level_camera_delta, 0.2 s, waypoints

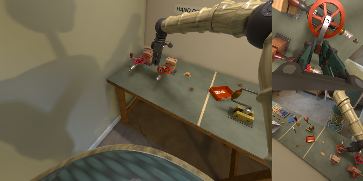R 145 463 720, -4 100 2, -36 0 -93, 19. Base. Camera 1388, 0 73 68, 100 0 0

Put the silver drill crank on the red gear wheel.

R500506500500500500481 B500500500
